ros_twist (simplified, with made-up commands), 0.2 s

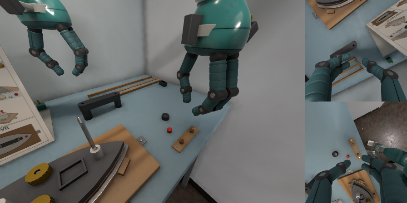R 358 -121 117, -1 0 -100, -97 -24 1, 25, tips 0 -22 146, 12 21 147, -12 20 147. L 500 171 157, 2 0 -100, 1 100 0, 28, tips 0 23 146, 12 -22 147, -12 -22 147. Base. Head -8 32. Camera 196 -13 226, 84 -12 -53, -14 -99 0

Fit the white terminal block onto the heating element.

right_twist: {linear: {x: 0.000, y: 0.000, z: 0.000}, angular: {x: 0.00, y: 0.00, z: 0.00}}
right_gripper: {position: 0.026}
right_thumb: {thumb_x: 0.000, thumb_y: 0.000, thumb_z: 0.000}
right_index: {index_x: 0.000, index_y: 0.000, index_z: 0.000}
right_middle: {middle_x: 0.000, middle_y: 0.000, middle_z: 0.000}
left_twist: {linear: {x: 0.144, y: 0.107, z: -0.052}, angular: {x: 0.00, y: 0.01, z: 0.56}}
left_gripper: {position: 0.027}
left_thumb: {thumb_x: 0.000, thumb_y: 0.000, thumb_z: 0.000}
left_index: {index_x: 0.000, index_y: 0.000, index_z: 0.000}
left_middle: {middle_x: 0.000, middle_y: 0.000, middle_z: 0.000}
cmd_vel: {linear: {x: 0.000, y: 0.000}, angular: {z: 0.00}}
head: {pan: 0.00, tilt: 0.00}
